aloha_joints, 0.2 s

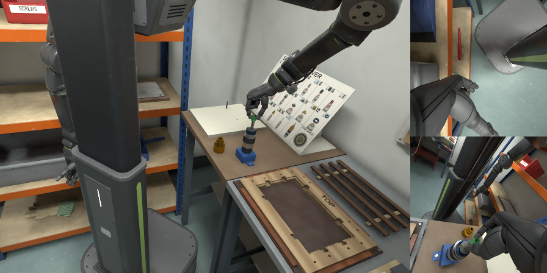R joints 67 89 -116 119 108 -45 -98, 228 -316 978, -1 -5 -100, -29 96 -4, 5, tips 13 27 104, 13 51 105, 6 38 53, -9 36 47, -18 35 42. L joints -25 9 -8 32 10 -25 11, -111 273 625, -81 -5 -58, -56 -18 81, 81, tips 13 10 103, 18 -89 104, 3 -90 105, -11 -90 102, -24 -88 86. Torso joints 926. Base. Camera -521 -512 1375, 75 37 -55, 49 -87 9
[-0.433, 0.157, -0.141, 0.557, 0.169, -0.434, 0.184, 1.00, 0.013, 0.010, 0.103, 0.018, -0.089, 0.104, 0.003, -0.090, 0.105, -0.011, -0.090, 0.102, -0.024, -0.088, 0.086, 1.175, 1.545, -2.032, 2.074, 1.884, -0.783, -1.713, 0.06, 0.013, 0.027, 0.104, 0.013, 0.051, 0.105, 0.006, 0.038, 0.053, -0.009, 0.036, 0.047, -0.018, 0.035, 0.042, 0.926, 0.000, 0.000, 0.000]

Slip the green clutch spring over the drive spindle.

[-0.433, 0.157, -0.141, 0.557, 0.169, -0.434, 0.185, 1.00, 0.013, 0.010, 0.103, 0.018, -0.089, 0.104, 0.003, -0.090, 0.105, -0.011, -0.090, 0.102, -0.024, -0.088, 0.086, 1.159, 1.524, -2.041, 2.052, 1.892, -0.759, -1.729, 0.00, 0.014, 0.036, 0.101, 0.015, 0.041, 0.103, 0.006, 0.038, 0.053, -0.009, 0.036, 0.046, -0.018, 0.035, 0.042, 0.926, 0.000, 0.000, 0.000]
